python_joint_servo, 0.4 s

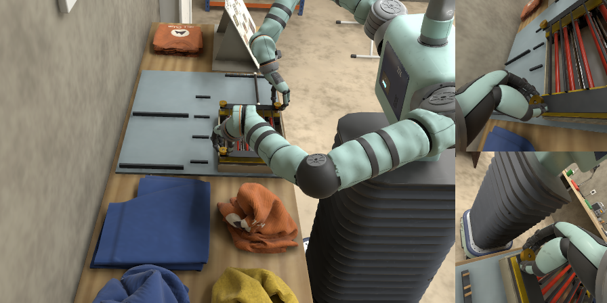R joints 95 76 -118 113 -58 57 58, 339 -243 80, 0 0 -100, -59 81 0, 18, tips 9 23 104, 20 51 104, 5 56 105. L joints 74 38 -74 90 79 -53 32, 526 -1 80, 0 -1 -100, -59 80 -1, 16, tips 22 -25 105, 21 -55 106, 5 -52 105. Torso joints 258. Base. Camera 563 979 927, -4 -75 -66, -100 1 5
right.servo_j([1.650, 1.326, -2.061, 1.970, -1.007, 1.003, 1.014])
right.gripper.move(0.018)
right.move_thumb(0.009, 0.023, 0.104)
right.move_index(0.020, 0.051, 0.104)
right.move_middle(0.005, 0.056, 0.105)
left.servo_j([1.287, 0.659, -1.295, 1.564, 1.372, -0.918, 0.564])
left.gripper.move(0.016)
left.move_thumb(0.022, -0.025, 0.105)
left.move_index(0.021, -0.055, 0.106)
left.move_middle(0.005, -0.052, 0.105)
torso.move(0.258)
base.move(0.000, 0.000, 0.000)

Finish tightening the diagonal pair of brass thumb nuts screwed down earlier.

right.servo_j([1.675, 1.239, -2.059, 1.915, -1.087, 1.175, 0.795])
right.gripper.move(0.025)
right.move_thumb(0.010, 0.019, 0.104)
right.move_index(0.021, 0.055, 0.104)
right.move_middle(0.005, 0.061, 0.105)
left.servo_j([1.282, 0.640, -1.298, 1.632, 1.167, -1.078, 1.045])
left.gripper.move(0.024)
left.move_thumb(0.020, -0.020, 0.105)
left.move_index(0.020, -0.060, 0.106)
left.move_middle(0.005, -0.058, 0.105)
